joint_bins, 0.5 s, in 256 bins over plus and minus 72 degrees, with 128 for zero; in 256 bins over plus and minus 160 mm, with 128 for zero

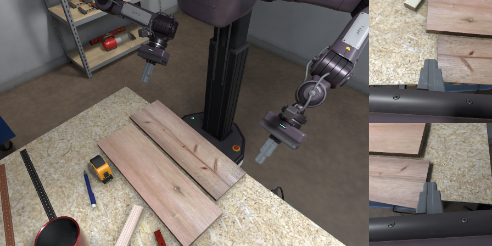R joints 50 32 -111 130 79 -80 -155, 394 -22 106, 71 18 -69, 16 -98 -9, 0. L joints 102 121 -117 118 -33 -3 -104, 413 489 125, 70 -7 -71, -9 -100 2, 0. Torso joints 790. Camera 836 608 705, -48 -46 -75, -69 72 0

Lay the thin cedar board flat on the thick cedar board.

160 107 99 119 124 98 174 0 131 121 116 118 136 132 125 1 128
